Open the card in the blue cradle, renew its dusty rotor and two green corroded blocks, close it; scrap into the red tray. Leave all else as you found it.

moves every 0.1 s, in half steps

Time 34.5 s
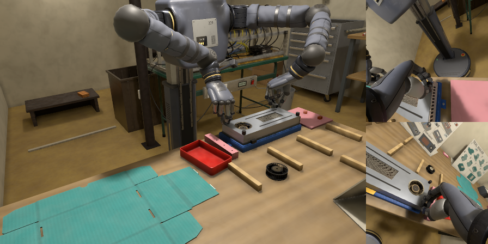C526 R534604457499600500549500413003t515535624i525555626m506552624r490541558l479540553e467520435 L590604489501600500592499461004t515465624i524445625m506447625r490460558l479460553e640530540

R501500503501396498500r500501498l500501498e372510518 L501500503499398502500r500499498l500499498
R501500503501396498500 L501500503500398500500m500505498
R501500506500396500500i497492497r500501499l500501499 L502500501500396500500t501492498m500504499r499499499l500499499
R501500506501412498500e480442516 L501500503499410502500e513470558
R501498506503440499500 L501500503497440501500t501490497m500504498r499498499
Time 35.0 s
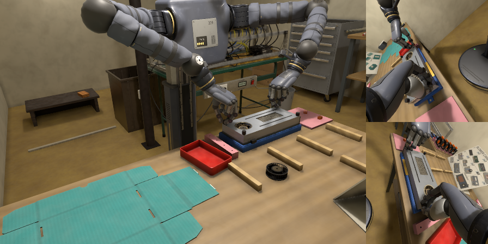C526 R534604457500600499597500477003t515536624i524555626m506552624r490542556l478541551e445514440 L590604489500600501591499542004t515465624i523445625m506447625r490458556l478459551e647525561

R501498506503462499500t502511497i498491497m499497499r499501499 L501500503500462500500t501489496i499506498m500505497
R501500506502470501500e524462503 L501500503500470500500t501488496e498470503
R500498504502472501500e519476503 L499500502500472500500t501491497
R500500504502472501500e512488500 L499500502500470500500
R500500504502472501500e507496500 L499500502500470500500e492462490
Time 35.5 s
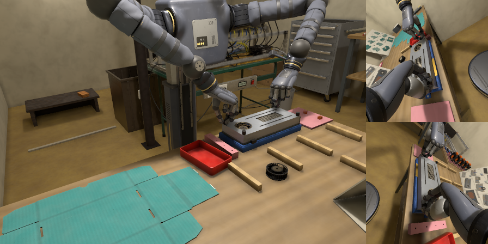C526 R534604457500600500600500509002t515536624i525555626m505552625r490542556l478541551e450505441 L590604489500600500573500569004t515465624i524445625m506447625r489457556l478459551e646517562

R500500504502472501500e506500499 L499500502501472498500i499505498
R501500503500470500500 L501500503501472498500
R502500504500470500500 L499500502500470500500
R500500504502470501500t502510497m501498499r500501500 L499500502499470502500t502489497i499506498
R500498504502470501500t502509497i498493497e473560495 L499500502500470500500m500506497
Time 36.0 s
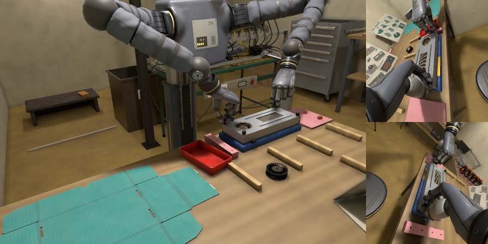C526 R535604457500600500592500538003t515535624i525554626m506552624r490543556l478541551e447512440 L590604489500600500550500587004t515465624i524445625m506447625r489457556l478459551e646515563

R500498504502470501500t503510497 L499500502500470500500
R500500504502470501500t503512496i497492497m500497499e496544495 L499500502500470500500
R498500506500456500500e502554494 L498500503502456501500e506538509
R497498505500434500500 L498500503502432501500
R498498503502414501500m500498499 L499500502500414500500e500550474
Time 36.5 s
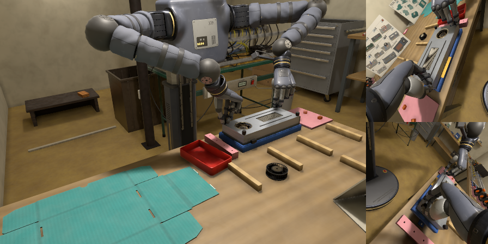C526 R535604457501600499566500575003t516536624i524556626m506552625r490543556l478541551e446525438 L590604489500600501506499600004t515465624i524445625m506447625r489457556l478459551e648525565

R500500504502402501500i498490496 L499500502498402499500
R498500503500398500500 L500500500500396500500e477538412
R498498503500396500500 L500500500500396500500
R498498503499396502500e595504492 L498500499501396498500e458540395
R498498503499396502500 L498500499501396498500t502488496i498505498e452538401
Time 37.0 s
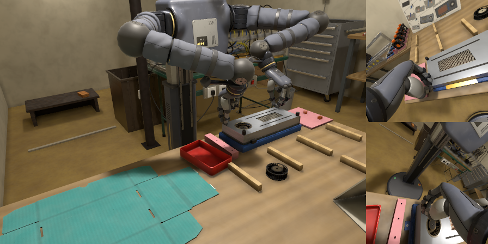C526 R535604457501600500477500597003t516535624i524555626m506551624r490543556l478541551e468530435 L590604489499600500422499563004t515465624i524446625m506447625r489457556l478459551e642536544

R497498501499396502500 L498500499501396498500e450506404
R497498501499396502500t500512496m500499500e583482508 L497500501503396499500e448470410
R497498501499410502500 L498498499503408499500e452454427
R498498499499448502500 L500498500501446498500
R500498500t500511497i498492497m500500499 L500498500501480498500e490490486
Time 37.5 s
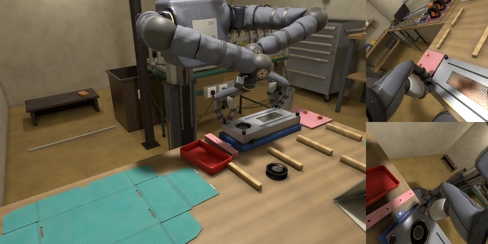C526 R534604457500600500419500559003t516535624i524555626m506551625r490543556l478541551e485527436 L590604489499600499400499498004t515465624i524445625m506447625r489457556l478459551e631532525

Rt501512496i498491496m500499499
Ri498491497
Rt500507498i499495498m500499500 Lt502492498i499503499m499504498
Rt500501500i499499500m500500501 L500498500502502501500t500498500i500501500m500501500e499486497
R498496499500506500500t500499500i500501500m500501500 L500496500502506501500t500501500i500499500m500499500e499478497
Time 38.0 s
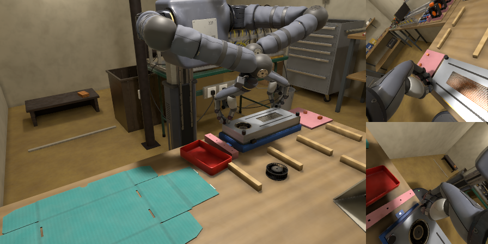C526 R535603457500600500419500559005t515534624i524556626m506552625r490543556l478541551e486527436 L590603489499600500400499497005t515466624i524445625m506447625r489457556l478459551e630530524

R498492499500520500500t500498500i500502500m500503500 L500494500500518500500t500502500i500498500m501497500e499468502
R500492500500540500500t500497499i500503499m500504499e476496497 L500492500500538500500t500503500i500496500m500496500
R499494502500570500500t500495500i500507500m500507500r500499501l500500501e457498494 L500494500501570498500t500505500i500493500m500493500r500500501l500500501
R500498500500594500500t500494500i499508500m500509500r500498503 L500496500500594500500m500491500r500502504l500500503e538476555
R499504502500604500500t500498500r500497504l501498505 L498502503500604500500t500502500i500495500m500493500r500501503l500501503
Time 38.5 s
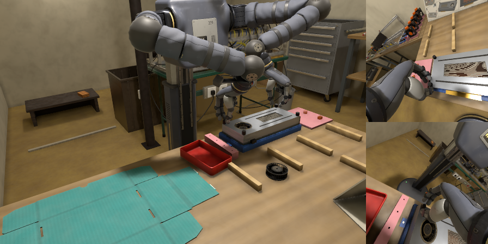C526 R534602457499600500457500590017t515529624i524562626m506560625r490542557l478541552e476527435 L590602489499600500410499544017t514471624i524438625m506439625r490458557l478459552e634522530

R499500502501604498500r500498506l500499503e408502503 L499500502500606500500m500497500r500502506l501502506e547474587
R500498500499604497500r500500504l501497504 L499500502500606500500l501501503
R500498500498606499500r500500503l501498503e407490512 L499500502500606500500r500500504l500500503
R500500500500606500500i500499500r500500502l501499503 L499500502500606500500r500500502l500500502
R500500500501598498500r500500502e426484519 L502498501499598502500r500500502
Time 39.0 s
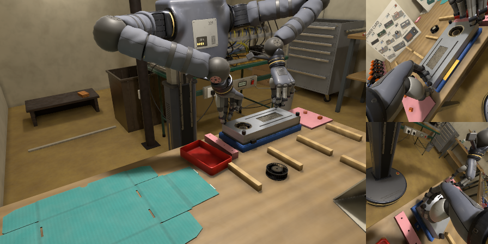C526 R535602457499600499552501585020t515529624i523565626m506564625r490540563l479538558e452526437 L589603489501600501488499599020t515471624i524436625m506436625r490459564l478460558e644515554

R499500502501574498500r500500502 L503498499499574502500r500500502
R499498502501552498500r500500502l500500501 L501498498499552502500r500500502l501500501
R499500497500542500500 L501500498501544503500
R499500497499542502500e490470505 L501502498502542501500l501501501e485458483
R500500500500540500500l500501501 L502500501500540500500e492476490
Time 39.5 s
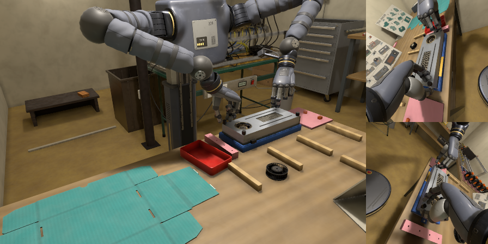C526 R534602457500600500590500543020t515529624i523564626m506564625r490540566l478538559e443520440 L589602489500600501545499589020t515471624i524436625m506436625r490460566l479461560e642504557

R501500503500534500500 L502500501500534500500e498492496
R499500502500530500500e498482503 L502500501500530500500e498498496
R500500500500528500500e493496503 L500500500500528500500e499502497
R500500500500528500500e486510503 L499500497500528500500
R499500502500528500500 L497500498500528500500
